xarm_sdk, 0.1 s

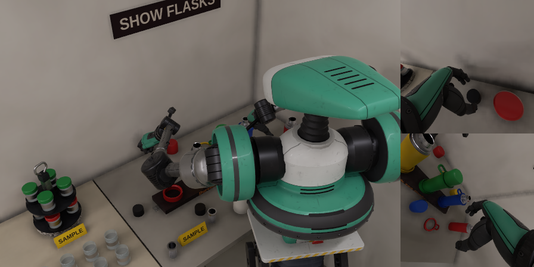R 379 9 270, 18 -47 -86, 93 36 0, 77, tips 15 1 124, 24 92 125, 7 92 125, -10 40 66, -22 39 59. L 609 423 57, 24 -8 -97, -31 -95 0, 58, tips 15 -10 124, 24 -84 125, 7 -84 125, -10 -40 66, -22 -39 59. Base. Camera -723 358 1116, 80 -8 -60, -13 -99 -3
right.set_servo_cartesian([379.1, 8.7, 269.8, 180.0, 30.3, 111.1])
right.set_gripper_position(678)
right.move_thumb(14.8, 0.7, 124.2)
right.move_index(23.9, 92.2, 125.2)
right.move_middle(6.7, 92.4, 125.4)
right.move_ring(-9.7, 40.2, 65.7)
right.move_little(-21.5, 39.3, 59.4)
left.set_servo_cartesian([609.4, 422.5, 57.1, 179.8, -15.0, -18.2])
left.set_gripper_position(517)
left.move_thumb(14.9, -10.4, 124.5)
left.move_index(24.0, -83.7, 125.3)
left.move_middle(6.6, -84.0, 124.8)
left.move_ring(-10.0, -40.5, 66.1)
left.move_little(-21.6, -38.8, 59.2)
base.move(0.0, 0.0, 0.0)

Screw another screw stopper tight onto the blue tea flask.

right.set_gripper_position(676)
right.move_thumb(14.8, 0.7, 124.3)
right.move_index(23.8, 92.4, 125.2)
right.move_middle(6.6, 92.5, 125.3)
right.move_ring(-9.7, 40.3, 65.6)
right.move_little(-21.1, 39.0, 59.5)
left.set_servo_cartesian([609.6, 422.6, 39.7, 179.7, -14.8, -18.2])
left.set_gripper_position(478)
left.move_thumb(14.9, -14.4, 124.5)
left.move_index(24.0, -80.7, 125.2)
left.move_middle(6.6, -82.0, 124.8)
left.move_little(-21.4, -38.8, 59.3)
base.move(0.1, 0.0, 0.0)
